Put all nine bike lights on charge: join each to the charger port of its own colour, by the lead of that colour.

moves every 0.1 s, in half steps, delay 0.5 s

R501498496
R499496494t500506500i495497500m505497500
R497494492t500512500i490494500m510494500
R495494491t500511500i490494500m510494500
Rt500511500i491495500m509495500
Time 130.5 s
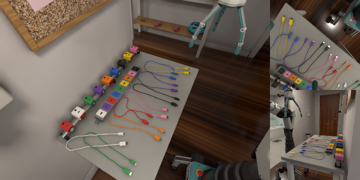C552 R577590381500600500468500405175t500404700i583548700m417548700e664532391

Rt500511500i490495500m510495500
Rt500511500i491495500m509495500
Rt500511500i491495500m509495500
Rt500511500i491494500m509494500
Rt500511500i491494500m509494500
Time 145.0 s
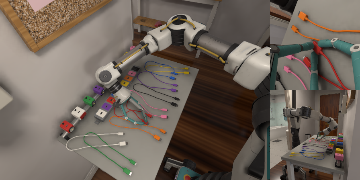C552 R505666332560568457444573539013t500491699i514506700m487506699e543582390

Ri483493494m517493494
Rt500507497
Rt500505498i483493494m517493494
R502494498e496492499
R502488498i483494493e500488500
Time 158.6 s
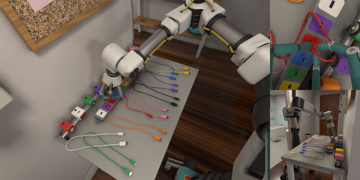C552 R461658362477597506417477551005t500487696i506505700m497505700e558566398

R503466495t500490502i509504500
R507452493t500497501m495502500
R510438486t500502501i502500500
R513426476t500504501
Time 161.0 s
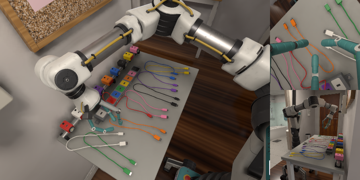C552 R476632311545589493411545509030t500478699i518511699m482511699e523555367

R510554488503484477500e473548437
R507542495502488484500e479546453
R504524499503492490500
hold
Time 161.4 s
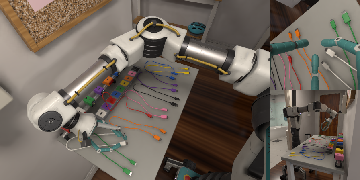C552 R481642299563578500422563499030t500478699i518511699m482511699e511564351

hold
hold
R497504505t500502500i498499500m501499500
R494510513t500503499i496498499m503498499
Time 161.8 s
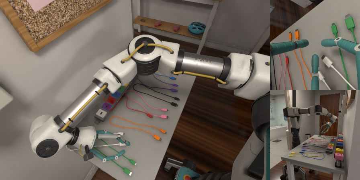C552 R483651297572569507431572493030t500478699i518511699m482511699e506572339

R487520524500502500500t500507498i491495497m509495497
R484530531t500500501i499500500m500500501
R484538531500502500500t500503499i496498499m504498499
R486544526t500497501i505503502m496502502
R490544518
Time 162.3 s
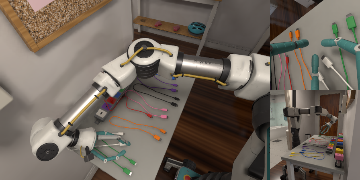C552 R483652298573568508432573492029t500479699i518510699m482511699e506574338

R495542509500502502500
R498532502
R500522500
hold
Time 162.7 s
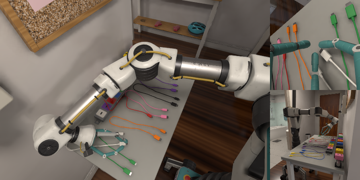C552 R481657303573568507432573493020t500483699i513508698m486508698e505578338

hold
hold
Rt500502500i498500500m503500500
R504502497t500504500i496499500m504499500
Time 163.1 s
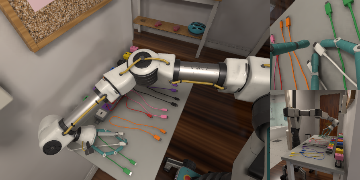C552 R479664305573568507432573493026t500481699i517510699m483510700e505583337

Rt500504500m504499500
Rt500504500i496499500m504499500
Rt500504500i501502500m500502500
Rt500504500
Rt500504500
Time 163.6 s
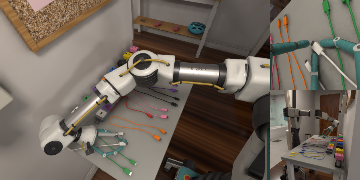C552 R479665305573568507432573494024t500481699i517508699m484508699e505584337

Rt500504500i501502501
Rt500504500
Rt500504500
Rt500504501
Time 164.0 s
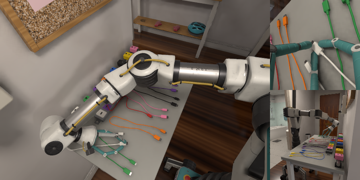C552 R479666305573569507432573494016t500487699i514506699m487506699e505584337

Rt500501500i499501500m501501500
Rt500503498i493498498m506498498
Rt500508496i488495496m512494496
Rt500510496i485493495m515492495
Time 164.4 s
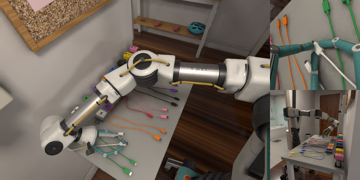C552 R479666305573568506432573494013t500492699i515507699m486507699e505584337

Rm515493495
Rt500507497
R502500498i486494495
hold
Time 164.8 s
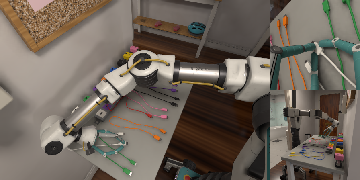C552 R479666305573568506432573494010t500496699i514507699m487506699e505584337

Rt500506498i485494495
hold
Rm515495494
hold
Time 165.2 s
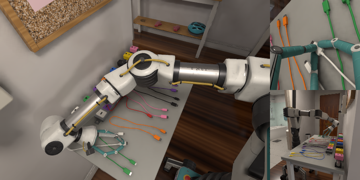C552 R479666305573568506432573494006t500498698i513505698m488505699e505584337

hold
R502494498
R502488498
R502478498501502504500e499480506
R502470498501504508500t500505498i484495494m516495494
R502460500500506514500
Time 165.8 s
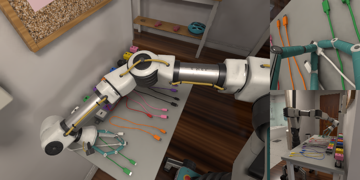C552 R479666305573568507432573494006t500498697i513505698m488505698e505584337

R504454501499508520500
R505448505498512527500
R505444505499514533500t500504498
R505440507499516536500m516496494e548422582
